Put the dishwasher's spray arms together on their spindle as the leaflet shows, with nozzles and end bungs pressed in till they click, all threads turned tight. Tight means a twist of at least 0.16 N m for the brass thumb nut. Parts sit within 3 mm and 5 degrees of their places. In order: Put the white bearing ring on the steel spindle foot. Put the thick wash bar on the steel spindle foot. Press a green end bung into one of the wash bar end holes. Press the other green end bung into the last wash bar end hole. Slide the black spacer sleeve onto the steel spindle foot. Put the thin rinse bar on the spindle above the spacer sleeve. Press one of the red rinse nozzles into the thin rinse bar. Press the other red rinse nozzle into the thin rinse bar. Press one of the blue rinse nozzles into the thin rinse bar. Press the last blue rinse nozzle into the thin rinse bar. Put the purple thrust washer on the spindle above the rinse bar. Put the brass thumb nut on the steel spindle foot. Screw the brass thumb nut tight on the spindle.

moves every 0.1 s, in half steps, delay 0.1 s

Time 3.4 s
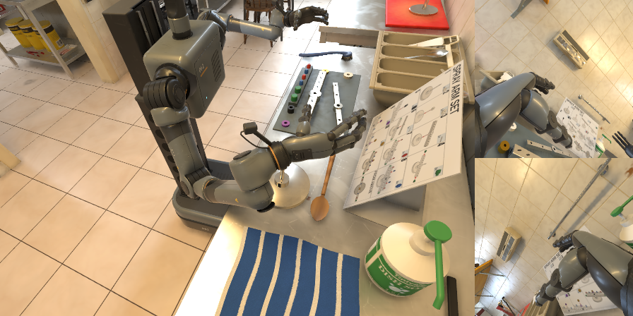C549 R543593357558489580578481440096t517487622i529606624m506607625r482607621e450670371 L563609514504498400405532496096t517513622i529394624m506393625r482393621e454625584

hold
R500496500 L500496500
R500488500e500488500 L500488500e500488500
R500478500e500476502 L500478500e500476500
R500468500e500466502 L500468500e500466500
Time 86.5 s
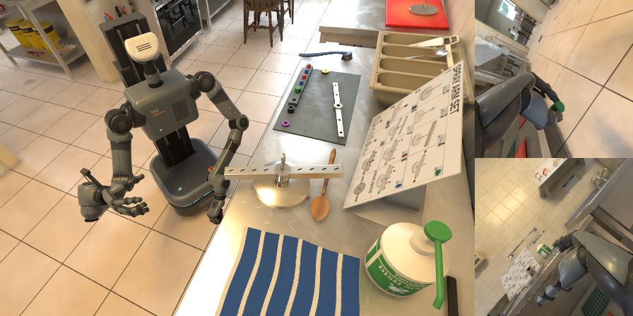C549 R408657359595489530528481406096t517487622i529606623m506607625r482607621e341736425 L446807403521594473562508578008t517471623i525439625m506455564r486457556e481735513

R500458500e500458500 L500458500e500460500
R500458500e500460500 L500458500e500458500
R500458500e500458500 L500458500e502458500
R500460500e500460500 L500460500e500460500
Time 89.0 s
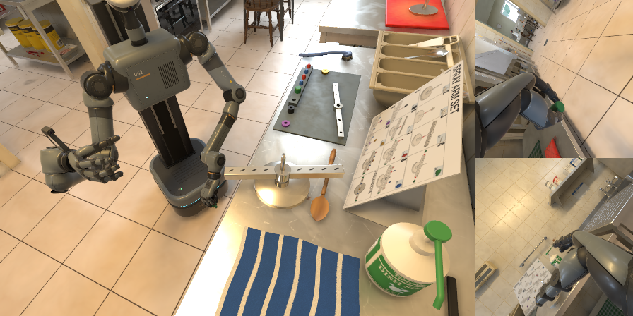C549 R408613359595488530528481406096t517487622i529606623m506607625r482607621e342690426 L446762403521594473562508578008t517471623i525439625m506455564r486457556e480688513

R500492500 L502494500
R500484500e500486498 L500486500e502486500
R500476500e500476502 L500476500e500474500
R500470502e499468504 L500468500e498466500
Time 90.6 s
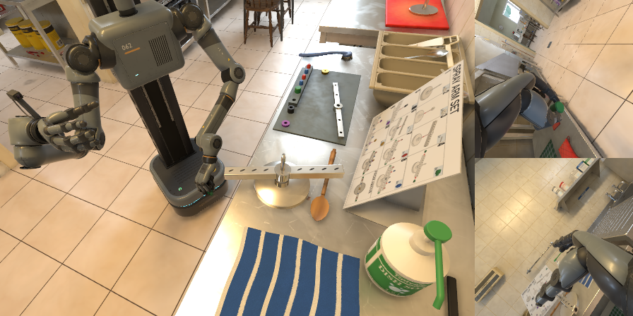C549 R408582359595488530528481406096t517487622i529606623m506607625r482607621e341662425 L446732403521594473562508578008t515471623i525439625m506455564r486457556e481661513

R500460500e500458500 L500460502e500458500
R500458500e500458500 L500458500e500458500
R500456500e500458500 L500458500e500458500
R500456500e500458500 L500456500e500458500
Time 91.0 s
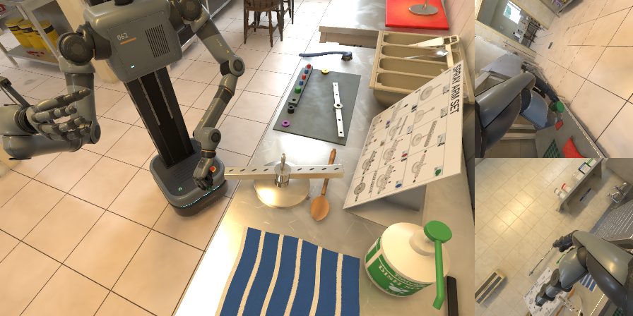C549 R408574359595489530528481406096t517487622i529606623m506607625r482607621e341653425 L446723403521594473562508578008t516471623i525439625m506455564r486457556e481651513

R500460500e500460502 L500458500e500458500
R500460500e500460502 L502460500e500460500
R500460500e500460500 L500460500e500460500
R500458502e500460500 L500458500e500460500
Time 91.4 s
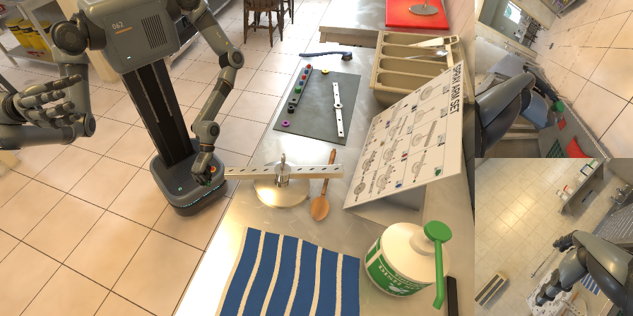C549 R408564359595488530528481406096t517487622i529606623m506607625r482607621e341643425 L446714403521594473562508578008t516471623i525439625m506455564r486457556e481642513

R500460502e500460500 L500460500e500460500
R500460500e500460500 L500460500e500460500
R500460500e500460500 L500460500e500460500
R500460500e500460500 L500460500e500460500
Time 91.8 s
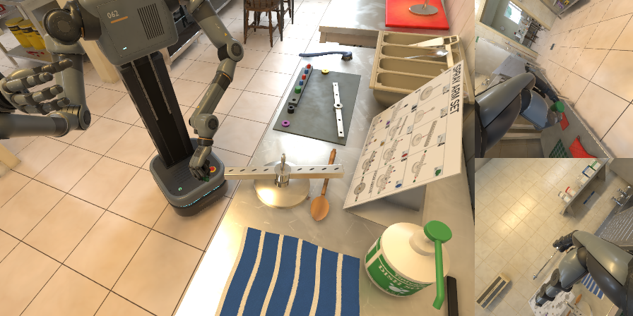C549 R408556359595489530528481406096t517487622i529606623m506607625r482607621e341635425 L446705403521594473562508578008t516471623i525439625m506455564r486457556e481633513

R500460500e500460500 L500460500e500460500
R500460500e500460500 L500460500e500460500
R500462502e502462502 L500462500e498460500
R500470502e503464508 L500470500e494462499
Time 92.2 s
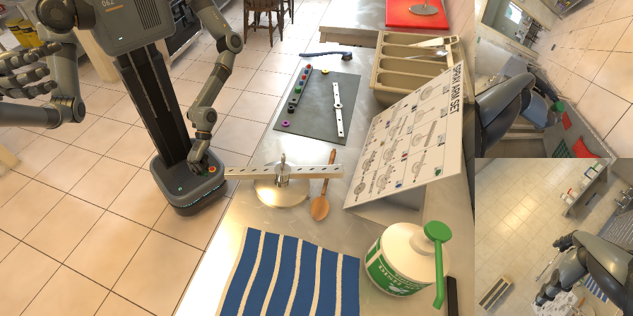C549 R408547359595489530528481406096t517487622i529606623m506607625r482607621e341626425 L446697403521594473562508578008t516471623i525439625m506455564r486457556e481625513

R500480500e501474508 L500480502e494472499
R502490500e500486502 L500490502e498486500
Le500498500
R500498498
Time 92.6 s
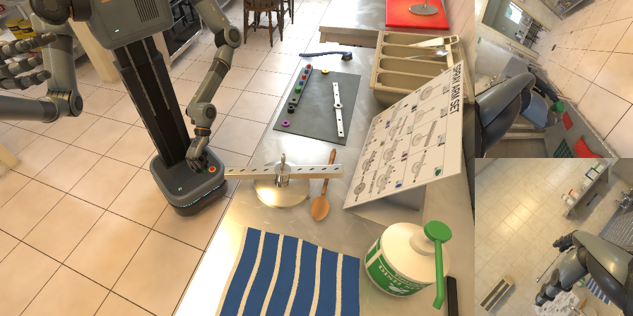C549 R408543359595488530528481406096t517487622i529606623m506607625r482607621e341620426 L446693404521594473562508578008t516471623i525439625m506455564r486457556e480619513

hold
hold
R500498502
L500492498498496500500
L501478496498490502500
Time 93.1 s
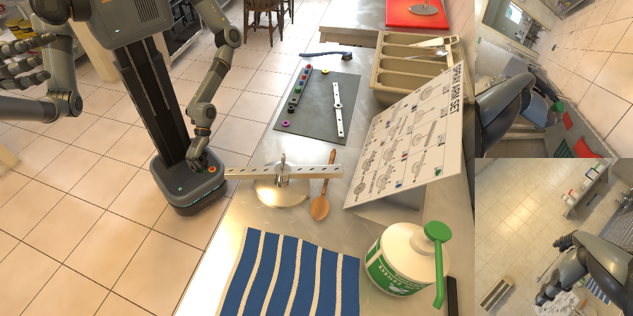C549 R408543359595488530528481406096t517487622i529606623m506607625r482607621e341620426 L446693403521594473562508578008t516471623i525439625m506455564r486457556e481619513

L501458494497484506500
L503434490497480506500
L504416488495474505500
L502404486493472507500
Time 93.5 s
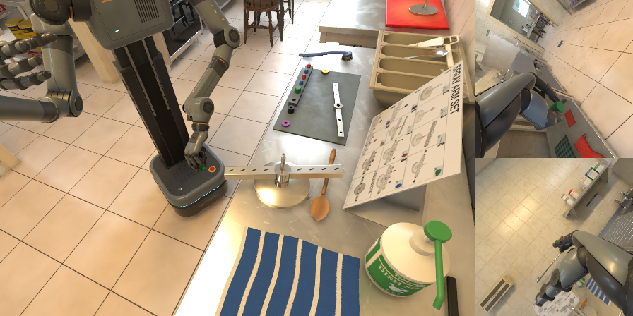C549 R408543359595488530528481406096t517487622i529606623m506607625r482607621e341620426 L446684402521594474553512584008t516471623i525439625m506455564r486457556e479620516

L500400486493470507500e489508506
L500400488493468507500
L497406490491468505500
L493412491489468504500
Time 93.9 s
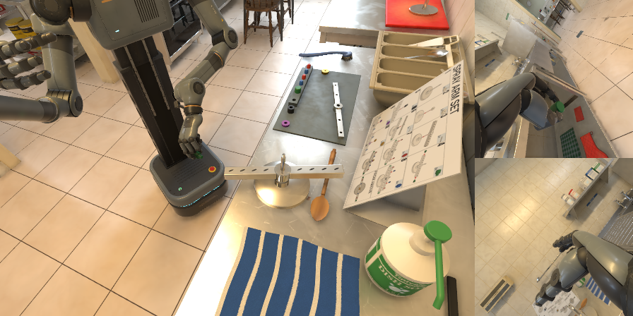C549 R408543359595488530528481406096t517487622i529606623m506607625r482607621e341620426 L447663399521594473532519593008t516471623i525439625m506455564r486457556e476622518

L489422492487468504500
L489432494485468504500
L488438496484468502500
L486444496484470502500e464510487
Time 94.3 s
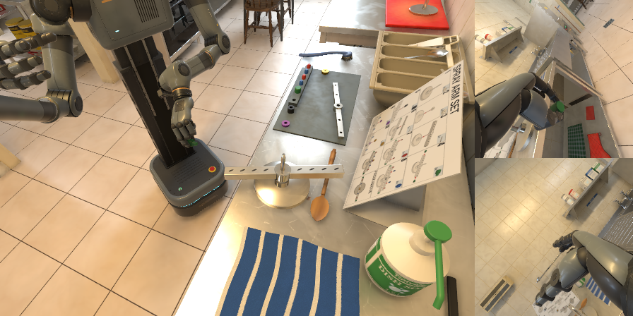C549 R408543359595488530528481406096t517487622i529606623m506607625r482607621e341620426 L445645397524592470507529595008t516471623i525439625m506455564r486457556e467626517

L487452494484472502500e483502479
L491460495486474500500t511463483e498494475
L492470497488480500500e505492477
L494480497492486501500e507494483
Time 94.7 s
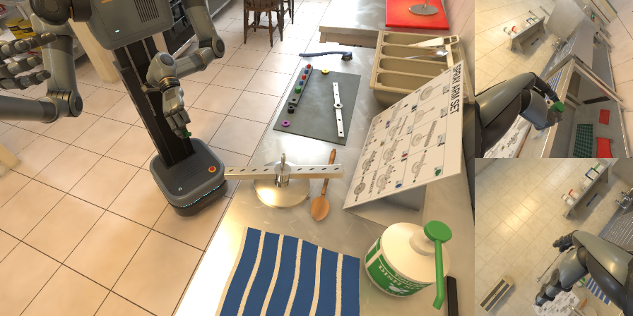C549 R408543359595488530528481406096t517487622i529606623m506607625r482607621e341620426 L443634396530589465486540591008t516471623i525439625m506455564r486457556e462627513

L496490499496490499500e504496486
hold
Lt507463483
L500500500
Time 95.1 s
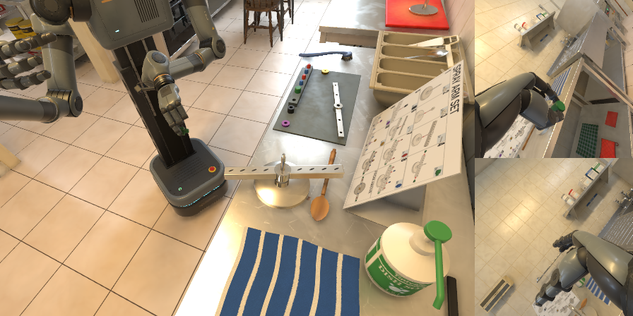C549 R408543359595488530528481406096t517487622i529606623m506607625r482607621e341620426 L442631396533587464479544587009t519472623i525438625m506455564r486457556e463626511

hold
B503500500
B513500500
B528500500
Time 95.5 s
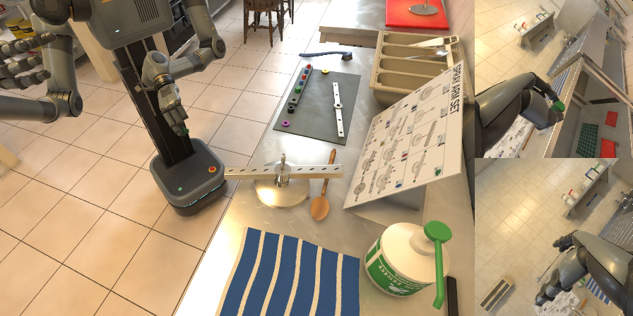C549 R408543359595488530528481406096t517487622i529606623m506607625r482607621e342620426 L442631396533587464479544587008t519472623i525439625m506455564r486457556e463626510

B542500501
B552500501
Lt506463483 B556500501
B553500501
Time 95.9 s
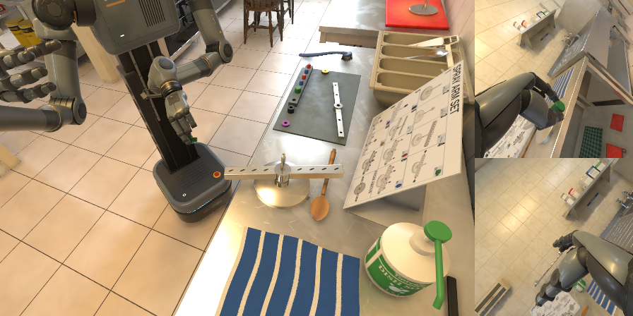C549 R418543345595489530528481406096t517487622i529606623m506607625r482607621e351620412 L452631382533587464479544587008t519472623i525439625m506455564r486457556e473626497

B546500501
L495494505498500500500 B535500500
B520500500
hold
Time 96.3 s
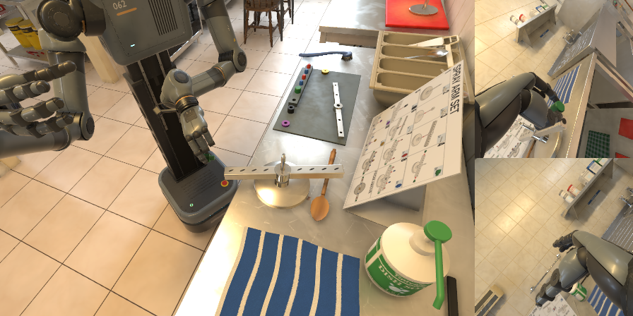C549 R431544328595489530528482406096t517487622i529606623m506607625r482607621e364620395 L465631365532588464479544587008t517471623i525439625m506455564r486457556e485626481

L495496507
hold
hold
hold
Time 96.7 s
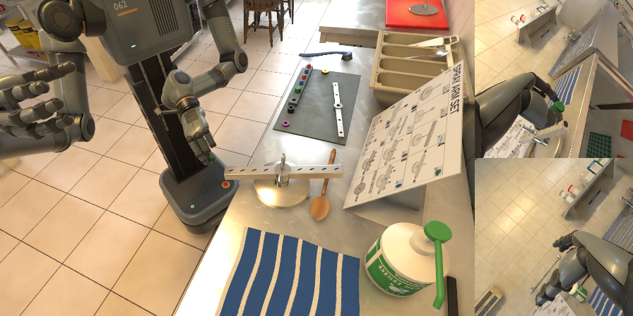C549 R431543328595488531528481406096t517487622i529606623m506607625r482607621e364620394 L465631365533587463479544587008t517471623i525439625m506455564r486457556e486626479

L503510494508500499500e514492486
L501518496518502499500e526482472
L501524496527504498500e528478460
L501532494531504498500e525474455
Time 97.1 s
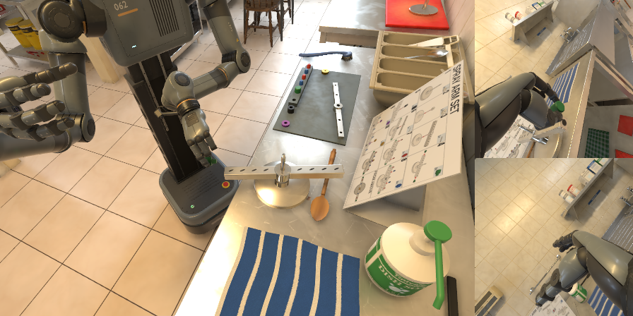C549 R431543327595489530528481406096t517487622i529606623m506607625r482607621e364620394 L465633364533589469480539590008t517471623i525439625m506455564r486457556e489624476

L501536492533502499500e521472451
L501534492533502497500e517472452
L501528494531504498500e506480460
L503524496524504500500e496488473
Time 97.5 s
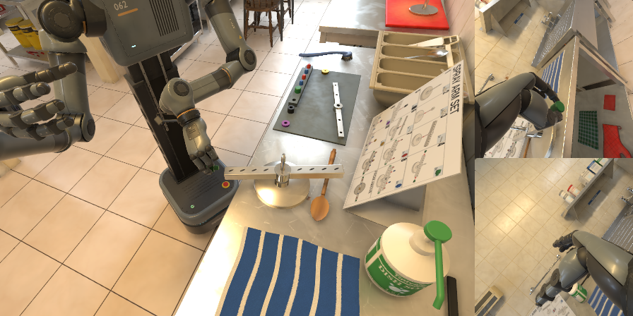C549 R431543327595489530528481406096t517487622i529606623m506607625r482607621e364620394 L466641363535593490482516597008t516471623i525439625m506455564r486457556e493618466

L508518499514502500500
L512512500506500499500
L510506499
hold
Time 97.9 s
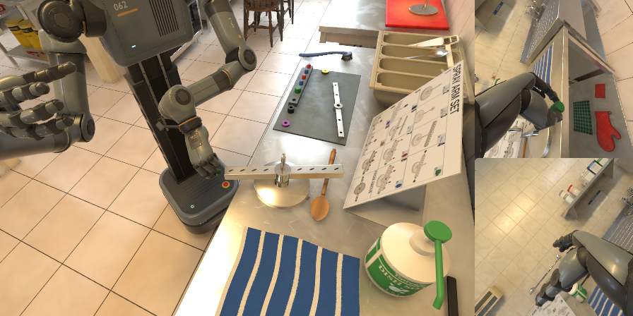C549 R431543327595489530528481406096t517487622i529606623m506607625r482607621e364620394 L467646363535594502484504599008t516471623i525439625m506455564r486457556e493617463

hold
hold
hold
L506500499
L514500498
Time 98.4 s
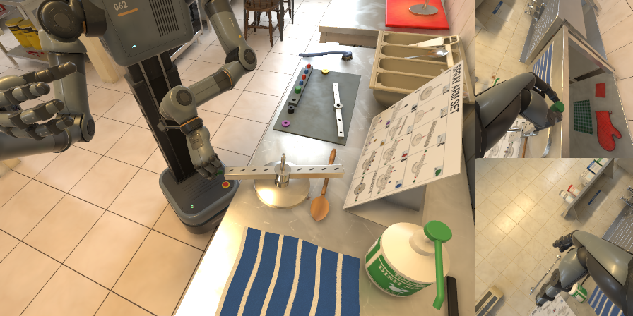C549 R431543327595488530528481406096t517487622i529606623m506607625r482607621e364620394 L468646363535594502484504599008t516471623i525439625m506455564r486457556e493617463

L516498498
L514498498
L512500500
hold
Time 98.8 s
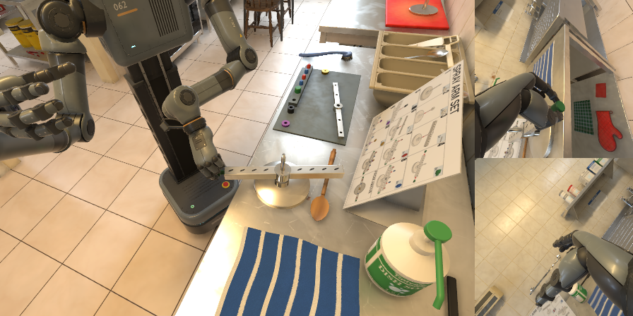C549 R431543327595488530528481406096t517487622i529606623m506607625r482607621e364620394 L470646363535594502484504599008t518472623i525439625m506455564r486457556e494617463

hold
hold
L502500500
L496502499
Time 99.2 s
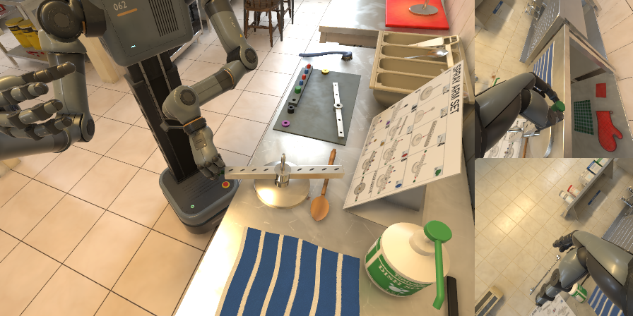C549 R431543327595488530528481406096t517487622i529606623m506607625r482607621e364620394 L470646363535594502484504599008t519472623i525439625m506455564r486457556e494617463

L492504497
L490504497
hold
hold
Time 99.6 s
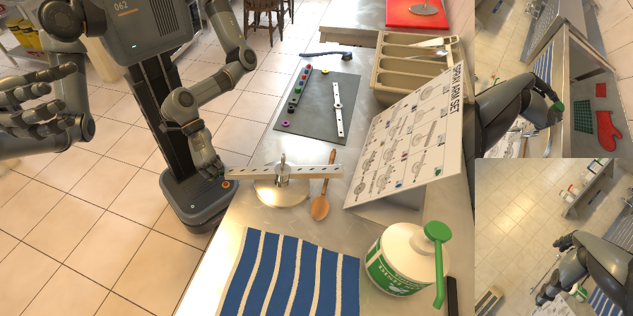C549 R431543327595489531528481406096t517487622i529606623m506607625r482607621e365620394 L469646362535594502484504599008t517471623i525439625m506455564r486457556e493617463

R498500502 L498500500
hold
hold
hold
L506500499
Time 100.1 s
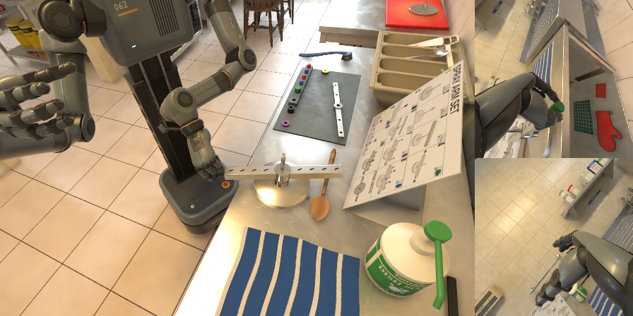C549 R431543327595489530528481406096t517487622i529606623m506607625r482607621e364620394 L468646362535594502484504599008t517471623i525439625m506455564r486457556e493617462

R502498500 L512500498
L514500498
L514500500
R500500500
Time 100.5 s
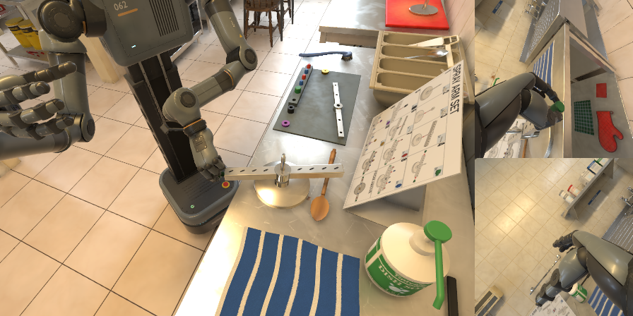C549 R431543327595488530528481406096t517487622i529606623m506607625r482607621e364620394 L470646362535594502484504599008t517471623i525439625m506455564r486457556e494616463

L508502501
hold
hold
L510502501496500501500
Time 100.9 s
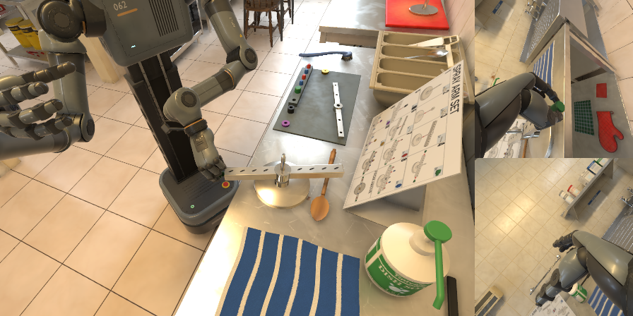C549 R431543327595488530528481406096t517487622i529606623m506607625r482607621e364620394 L471646362535594501484504599008t517472623i525439625m506455564r486457556e494616463

L514502502490500501500
L518502503486498500500
L518502503486498500500
L518502503490500501500t506463484
